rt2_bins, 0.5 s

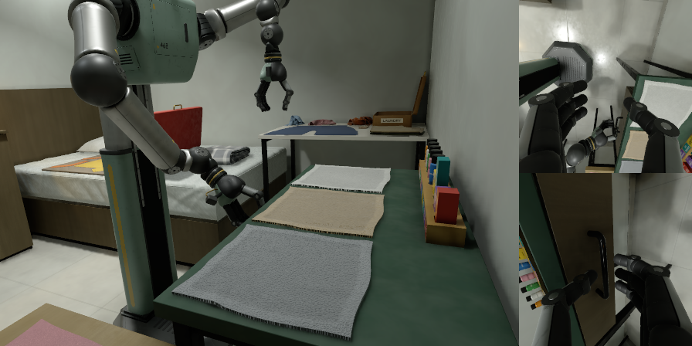R 486 -180 781, 76 0 -65, -65 -2 -76, 25, tips 0 -21 144, 23 21 146, 0 22 146, -23 21 146. L 404 173 1054, 0 0 -100, 100 1 0, 54, tips 0 37 145, 23 -35 146, 0 -35 147, -23 -35 146. Base. Camera 839 -923 1121, -41 88 -25, 91 41 -5

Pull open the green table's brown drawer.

0 135 128 122 128 128 128 215 128 132 128 128 124 128 128 123 128 128 124 128 128 128 128 128 128 128 145 128 128 128 128 128 128 128 128 128 128 128 128 128 128 128
